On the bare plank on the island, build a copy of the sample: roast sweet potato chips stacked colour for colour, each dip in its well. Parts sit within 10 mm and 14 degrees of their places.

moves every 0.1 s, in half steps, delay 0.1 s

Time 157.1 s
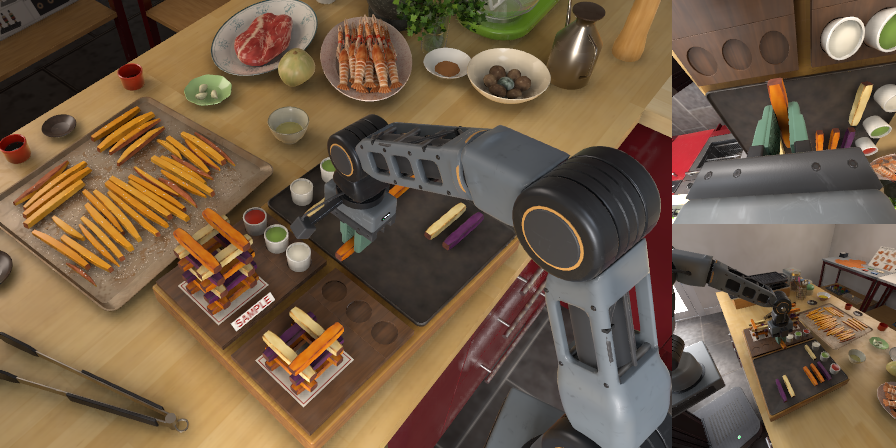C551 R505700402500600500427500569014e553613343

R438480414
R438480414
R438482414
R440484419
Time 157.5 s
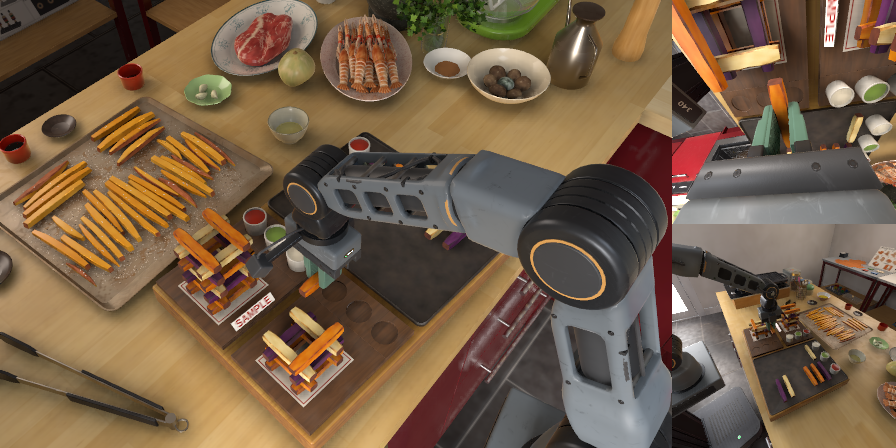C551 R492696383501600500428500569014e552611335

R447488429
R460496445
R472502463
R484506481
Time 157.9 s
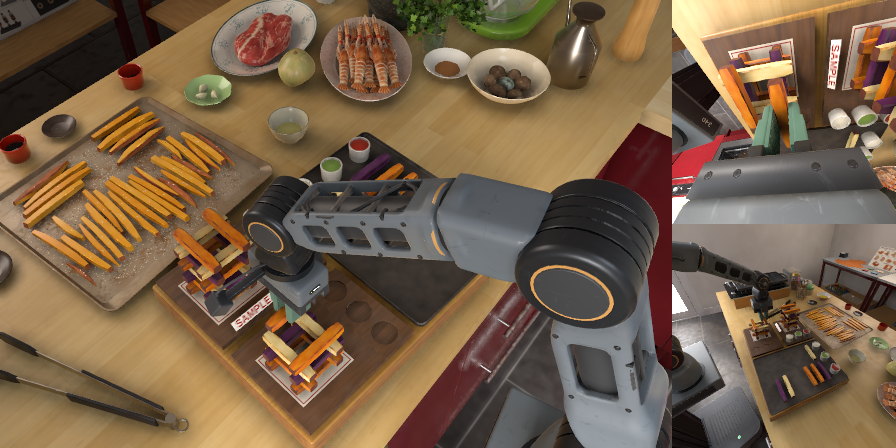C551 R482694369501600500428500569014e550611331

R493508491
hold
hold
hold
R499514502497502501500
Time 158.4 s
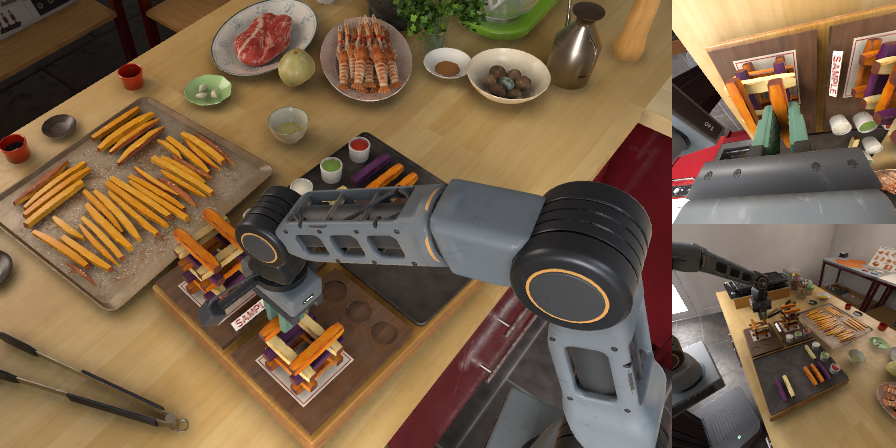C551 R480695367500600500428500569014e549611330

R501526503
R501528503
R500524500
R500518500
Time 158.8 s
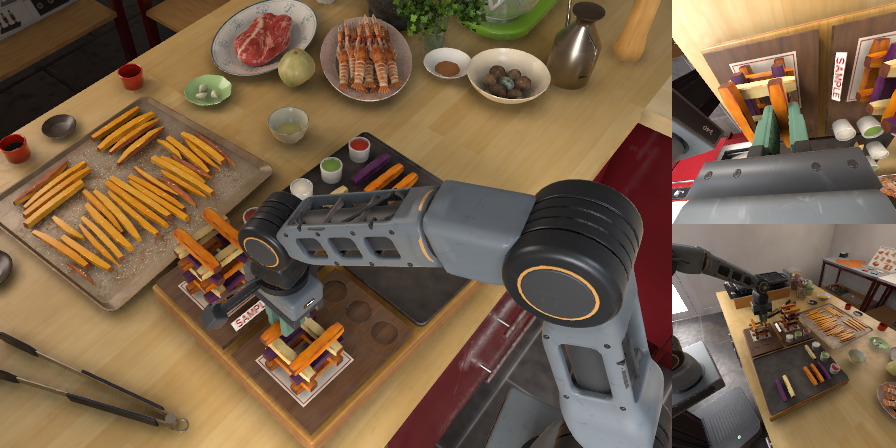C551 R480699367500600499428501570014e547612331

R500512500500500500512
R500506500
hold
hold
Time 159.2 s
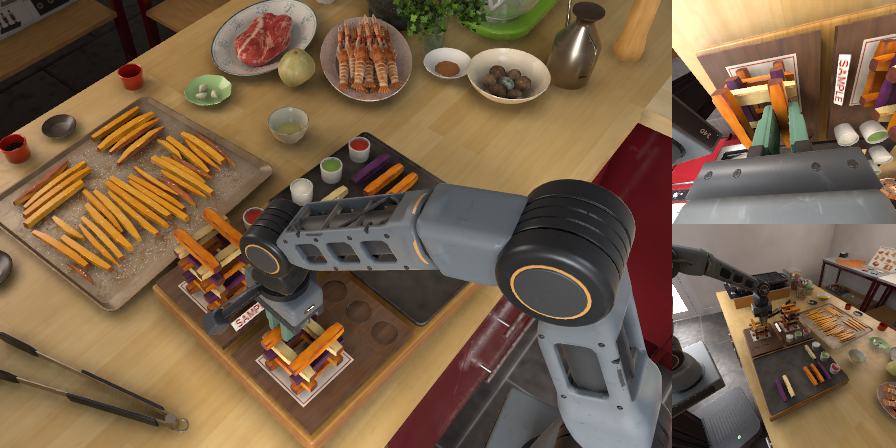C551 R480702367500600499428501570019e546612332

hold
hold
R500482500
R503464503
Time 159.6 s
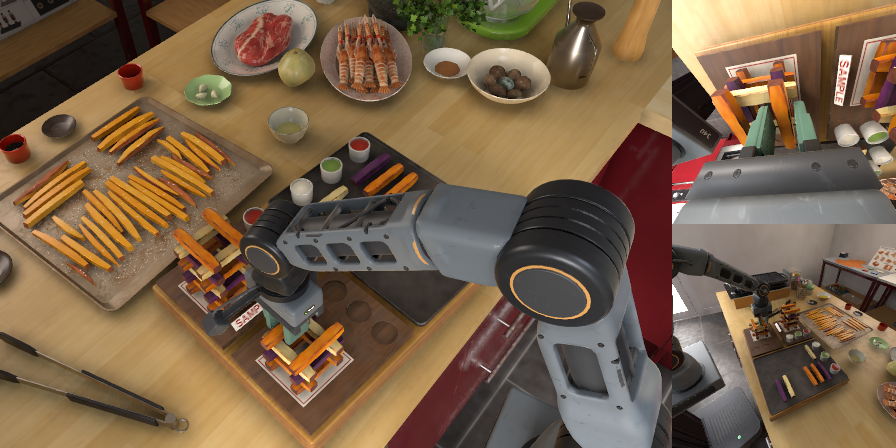C551 R480702367500600499428501570026e546612332

R520454515
R540460529
R562480549
R578502562502500501500
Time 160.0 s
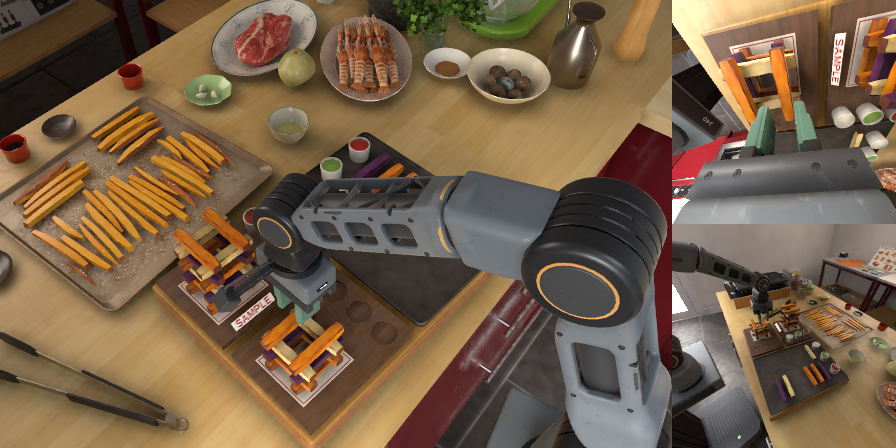C551 R486693372500600499428501570026e551610330

R587518568
R588524566
R588526566501502498500
R588526566
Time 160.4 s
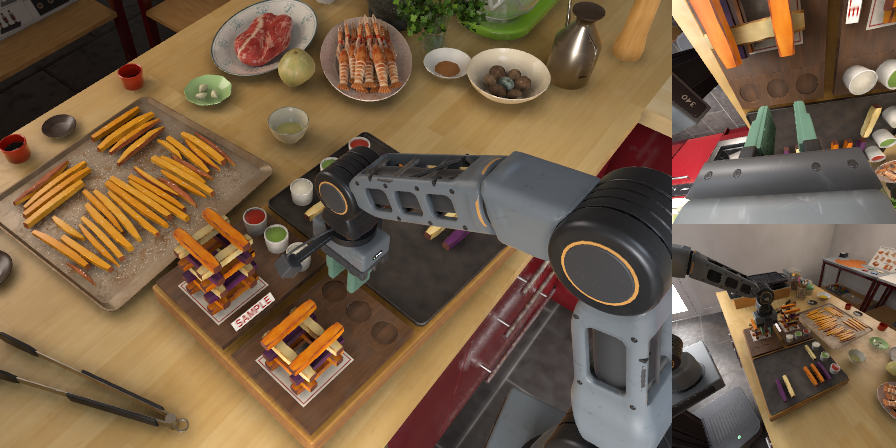C551 R505697386499600499429500570026e558609332

R587528568
R587528568
R587528568
R589528567503502499500
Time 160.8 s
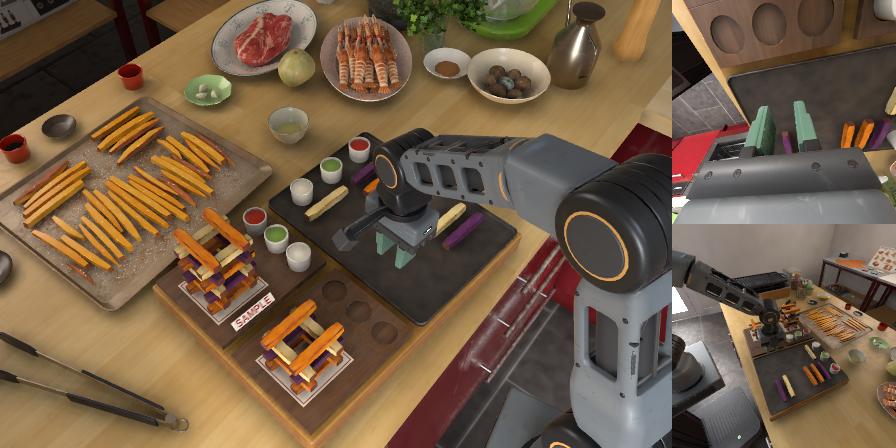C551 R524703401500600499429501570026e561609337

R588526566
R586526565
R582530564
R575530561
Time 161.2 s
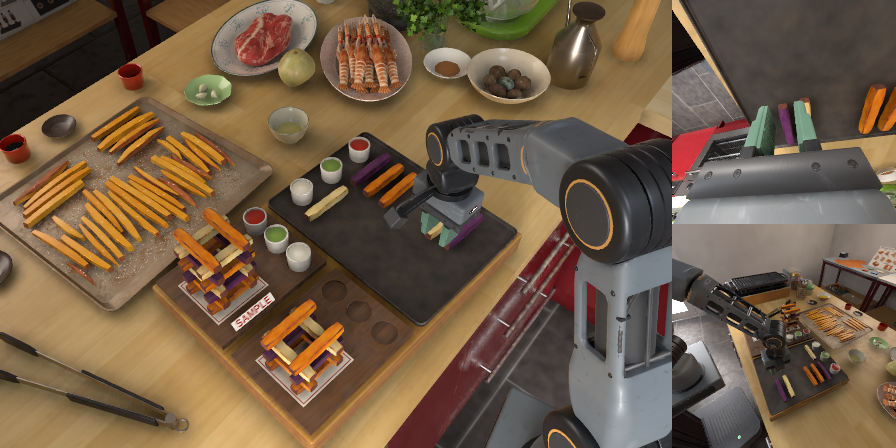C551 R543709415500600499430500571026e564612346

R555526544
R536522528
R519516516
R508512507
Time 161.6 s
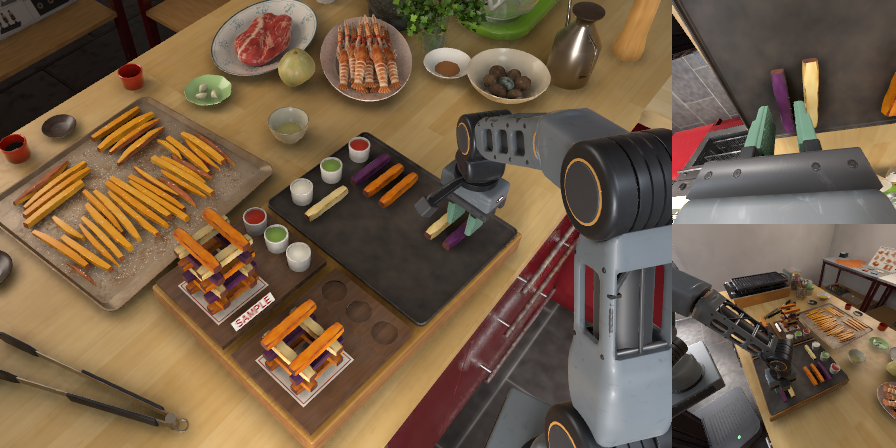C551 R553714423500600499430500571026e567615354

R501506503
R500502500
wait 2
R498502499
R497504497502498501500
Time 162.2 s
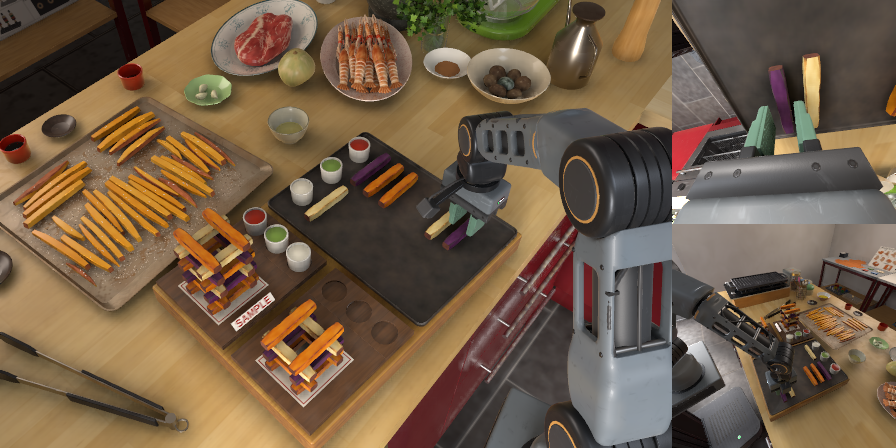C551 R554715424500600500430500571026e567616355

R494506493
R495506491500498500500
R496508494
R498508499500498500500
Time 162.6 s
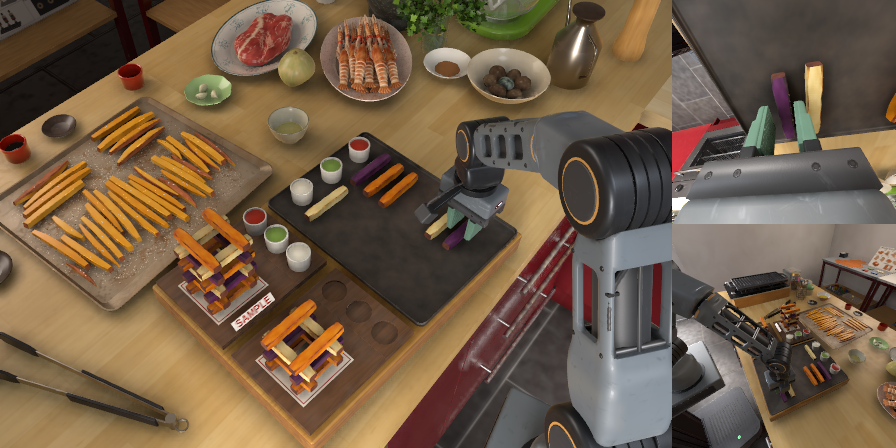C551 R553716422500600500429500570026e567616355

R500510500
R500510500
R500510500
R500510500
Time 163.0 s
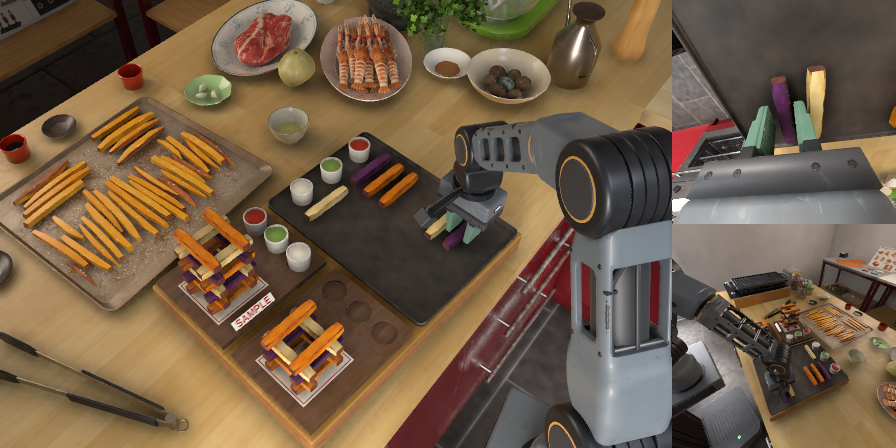C551 R553719422500600500428500570026e566617356

R500510500500500500486
hold
hold
R500500500
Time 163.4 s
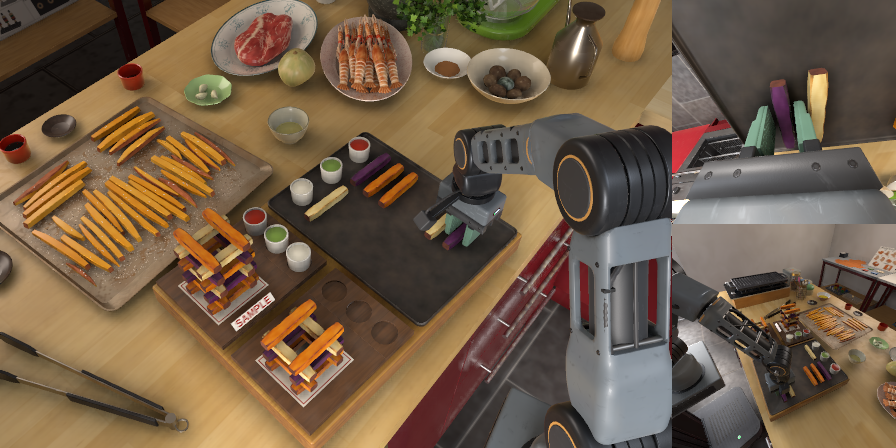C551 R553720422500600500428500570026e566617357

hold
hold
hold
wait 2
R499482497500502500500
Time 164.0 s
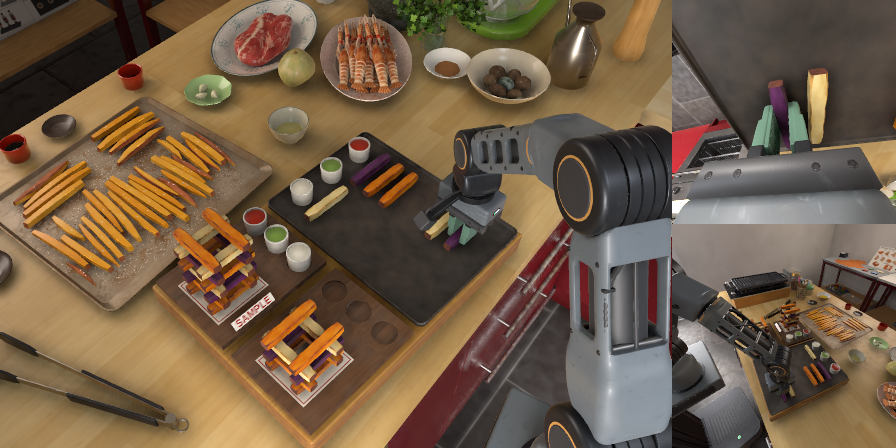C551 R553720422500600500428500570014e566617357

R495462496500508500500
R479448483500520500500
R462446467500532500500
R448454453500538500500
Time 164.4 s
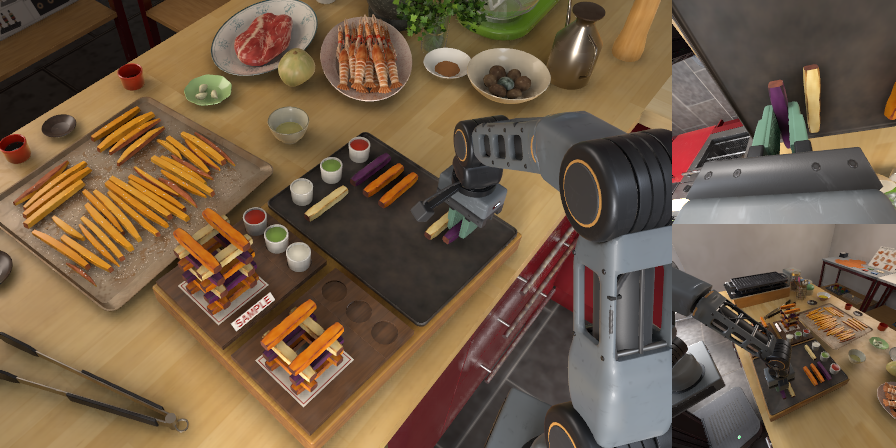C551 R551713421500600500434500575014e566615352

R440466445498540499500
R436476444497540501500
R436480446499538502500
R435480443499538502500
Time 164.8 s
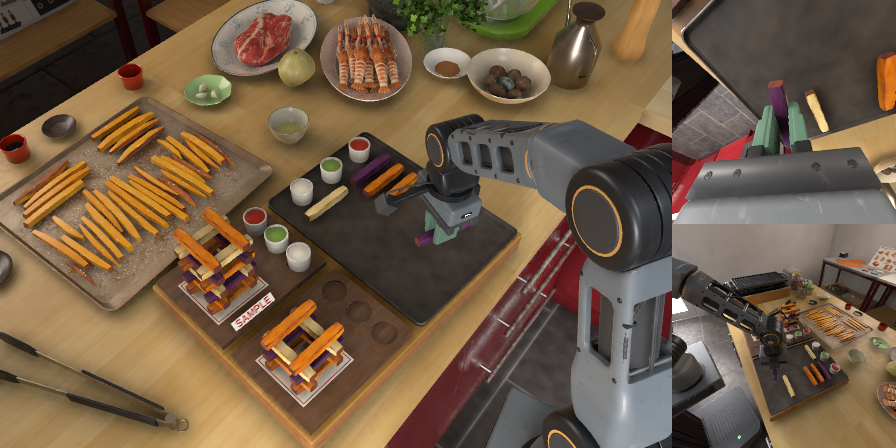C551 R538705410500600501458500591014e565610342

R433480442498538499500
R435482443498538499500
R435482443499540502500
R437482442499540502500
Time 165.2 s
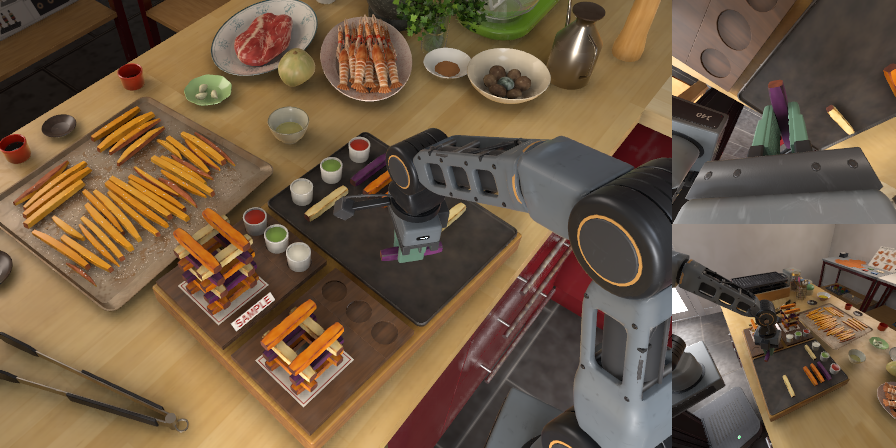C551 R524701397501600501486499599014e563608335

R435482443497538501500
R435482443497538501500
R435482443498540499500
R435482443498540499500
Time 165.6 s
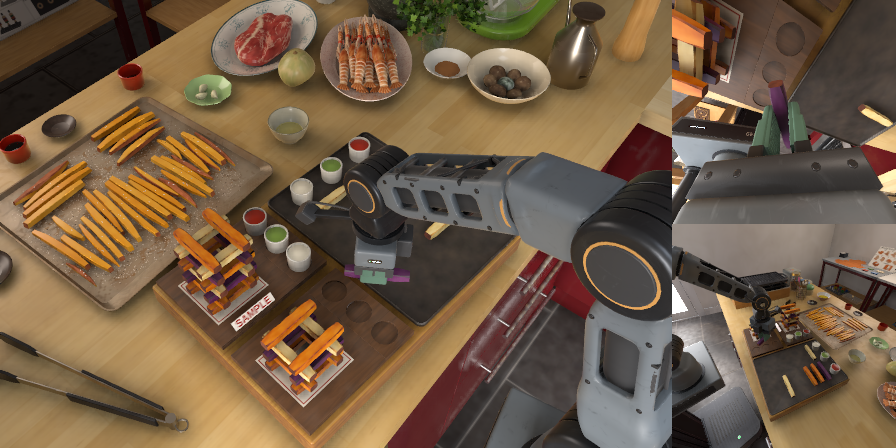C551 R510697385500600501515499599014e562607330

R432482444499538502500
R435482443499538502500
R435480443497538501500
R435484443498538499500
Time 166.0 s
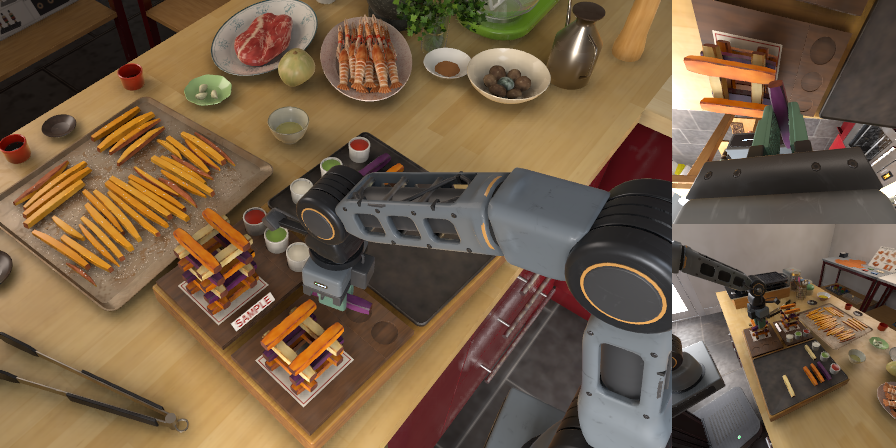C551 R496693372500600501544499590014e559608327

R438488447500538500500
R448494457499530502500
R463500470499520502500
R481506484498512499500
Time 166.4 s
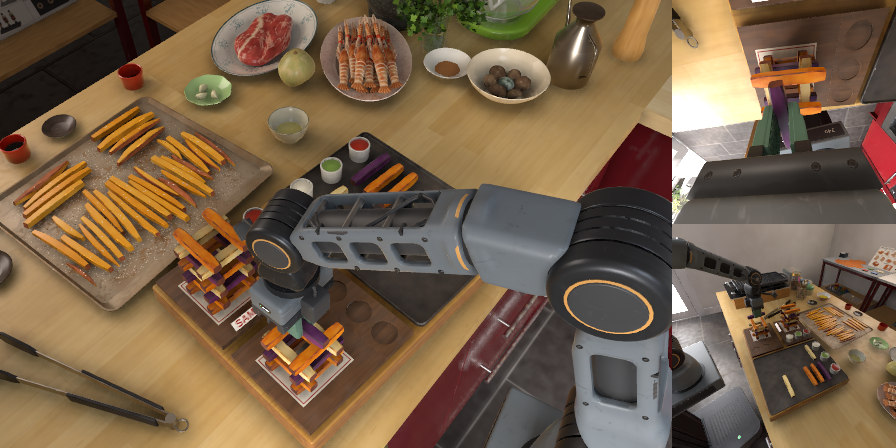C551 R483690361500600501566499575014e554609326

R490506492
hold
R498502499499500502500
hold
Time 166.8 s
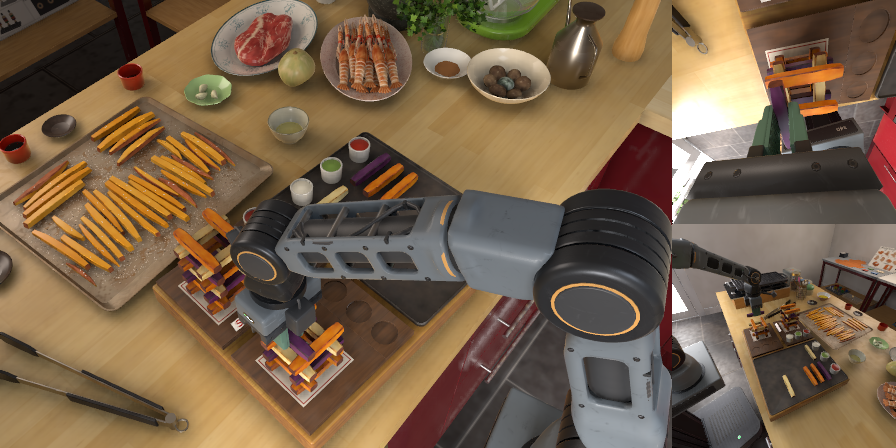C551 R480691358501600500570499572014e552609326

hold
R501514503
R501526503
R502528501
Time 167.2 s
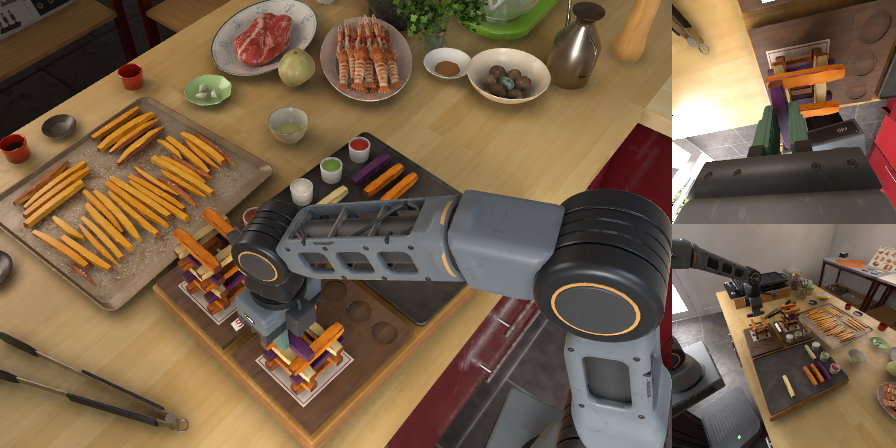C551 R480692358500600500570500572014e552609326

R500524500
R500518500
R500512500501500498512
R500506500
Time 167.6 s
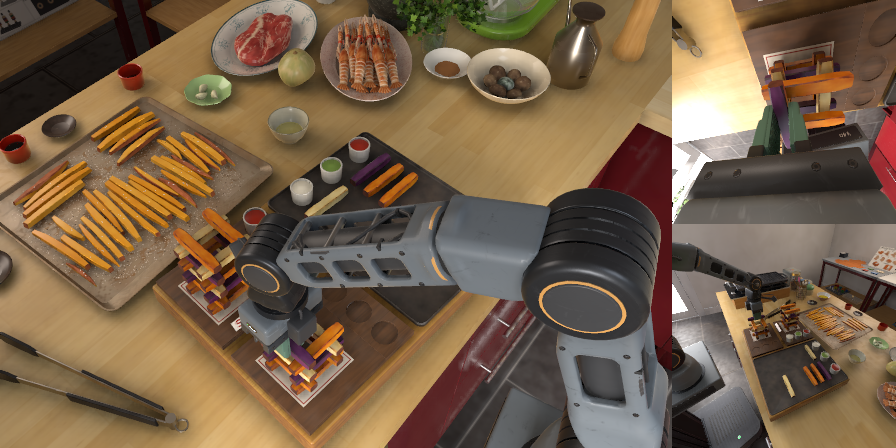C551 R480698359500600500570500572014e550610327

R500502500500500500500
hold
hold
hold
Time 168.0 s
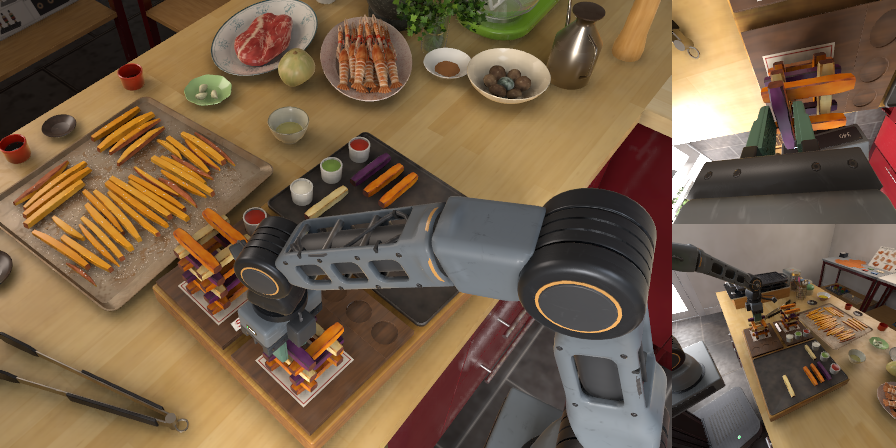C551 R480699359501600500570499572026e549610328

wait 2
R500484500
R503468503500496500500
R507458520500486500500
R513460542500474500500
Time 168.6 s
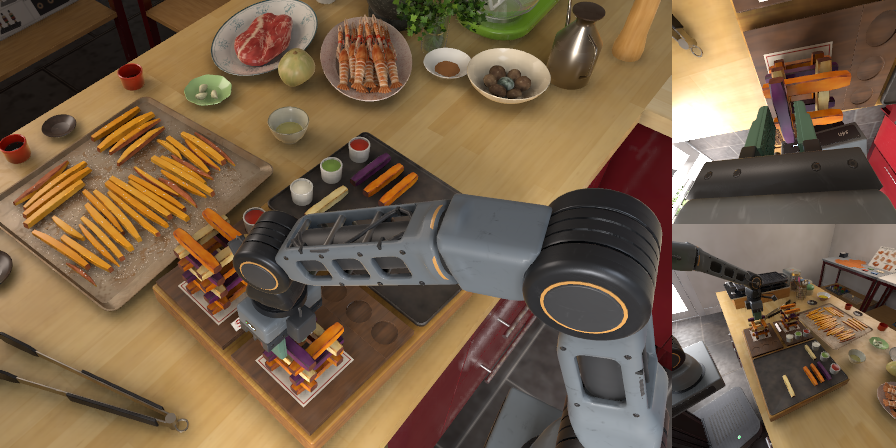C551 R480695359500600500569499573026e551610327

R519478564500468500500
R525496577500464500500
R526510584500464500500
R526516584502464501500
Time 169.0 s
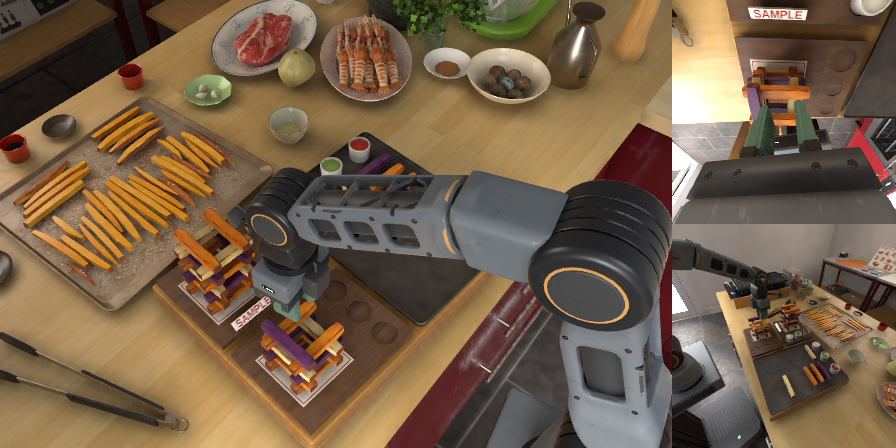C551 R484690371501600500551500586026e552610330

R527520582502464501500
R527518582502462501500
R527518582502462501500
R527520582502462501500
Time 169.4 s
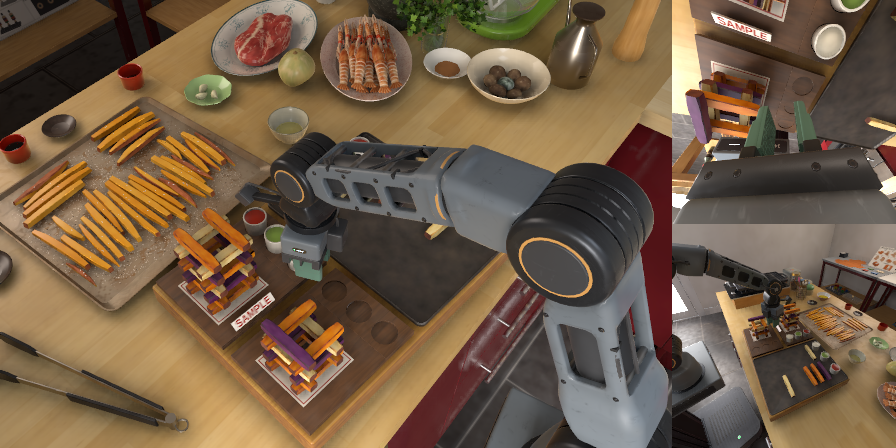C551 R490694389500600500525500597026e550612338

R525520581500464500500
R526520584501464498500
R526520584503464499500
R527518582502462501500
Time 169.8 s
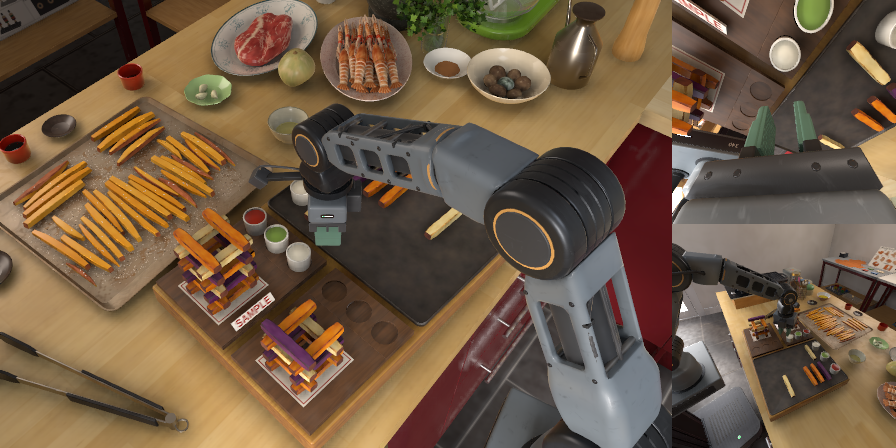C551 R496698408500600500497500600026e547617348

R525518581502462501500
R525520581502464501500
R526520580500464500500
R527518582500462500500
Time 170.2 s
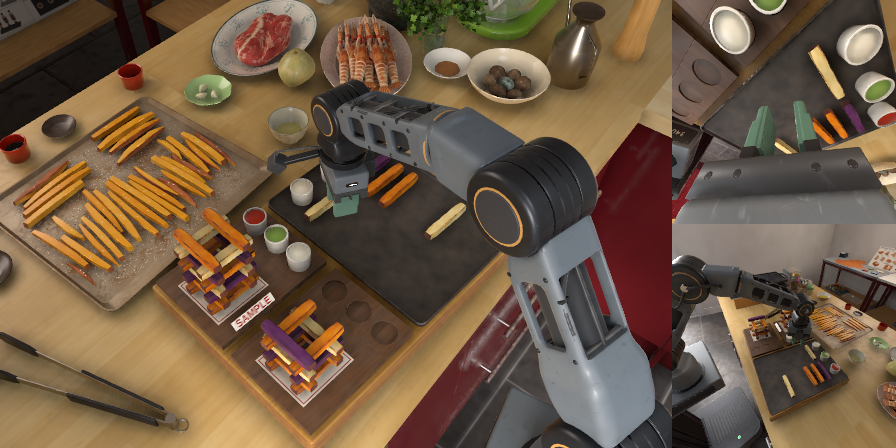C551 R502702425500600500470500595026e546624359

R526520584502462501500
R525520581502464501500
R525522577502466501500
R523524572502468501500
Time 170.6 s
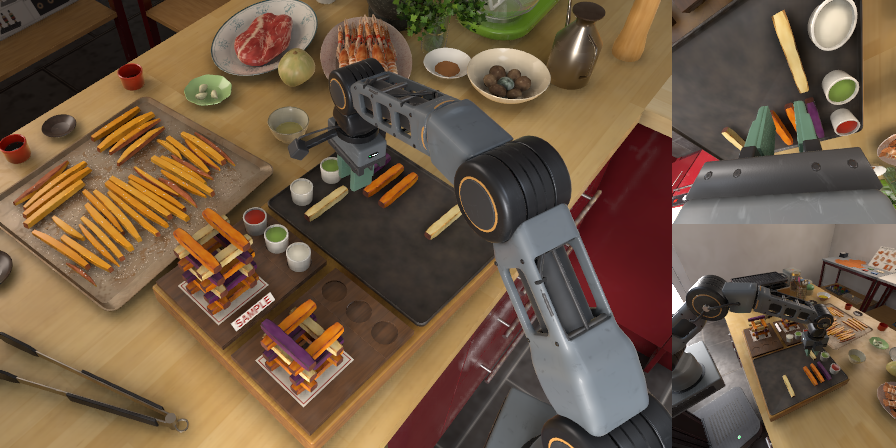C551 R508706443500600499444501583026e546635371

R517522554502474501500
R512518535503482499500
R506512517501490498500
R501510509
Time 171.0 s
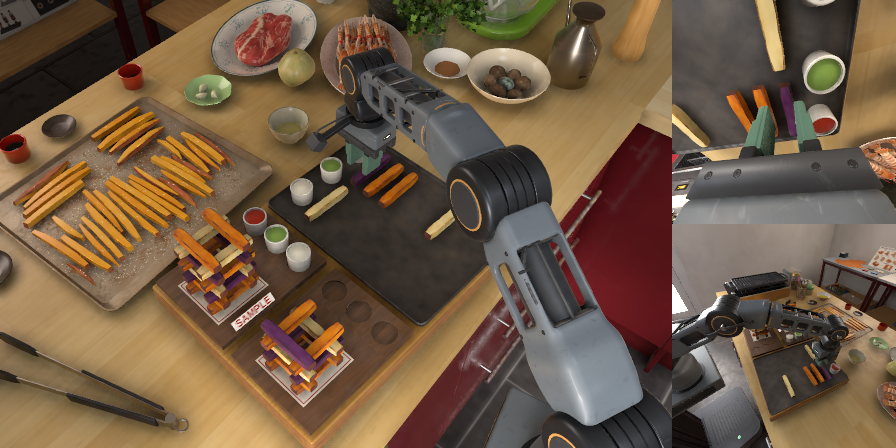C551 R512711455500600500429500571026e546647379

R500506504
hold
hold
hold
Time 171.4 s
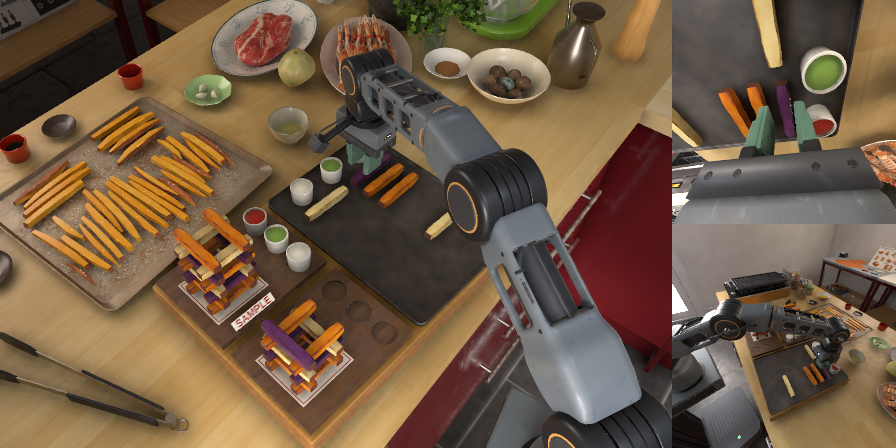C551 R512712457500600500428501570026e546649380

hold
R498504499
R497508501501502503500
R497510501
R500510500
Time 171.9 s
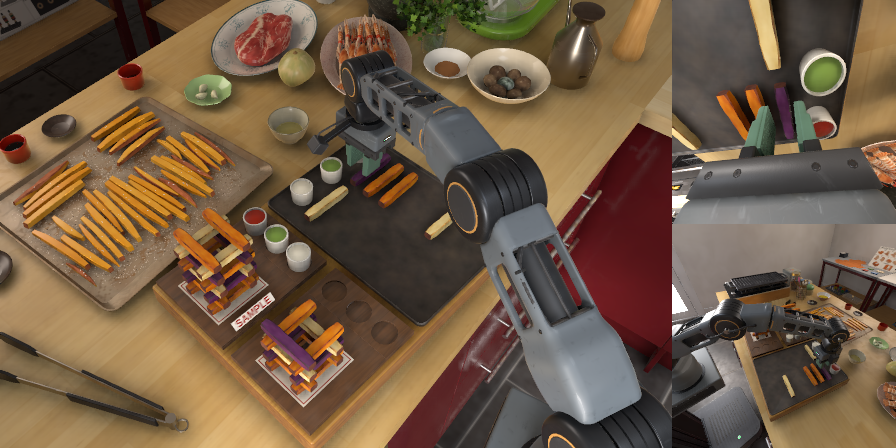C551 R512713457499600500429499570026e546649380

R500510500
R500510500
R500510500
R500510500
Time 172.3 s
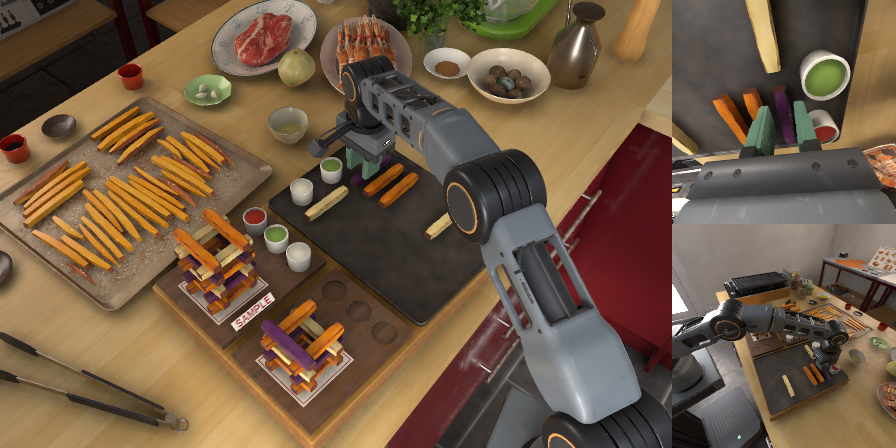C551 R512716457499600500429499570026e546649381

R500510500
R500510500
R500510500
R500510500
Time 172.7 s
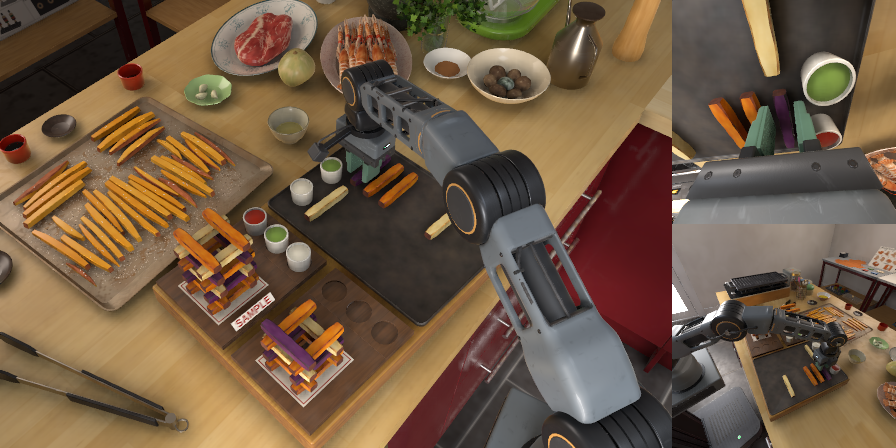C551 R512718457499600500429499570026e545650381

R500510500
R500510500500500500486
hold
R500504500
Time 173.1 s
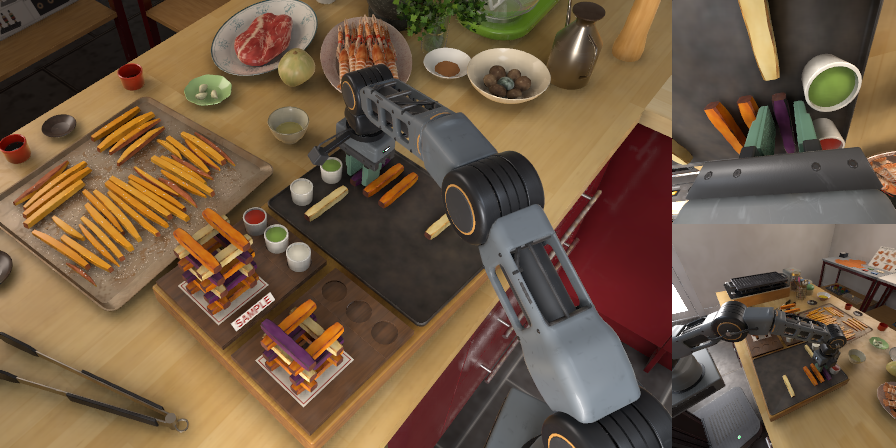C551 R512720457499600500429499570026e545651381

hold
hold
hold
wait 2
R501484498500502500500
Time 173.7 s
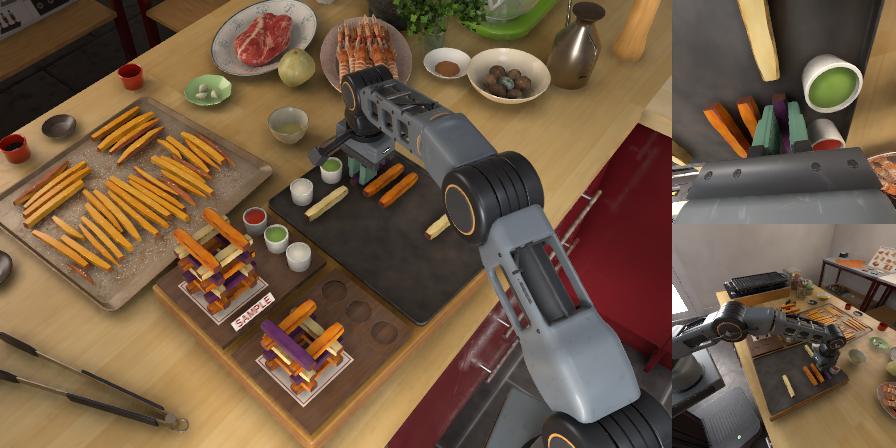C551 R511720457499600500429499570014e545651381

R499464493500508500500
R493448475500520500500
R488446456500532500500
R482452439498538499500
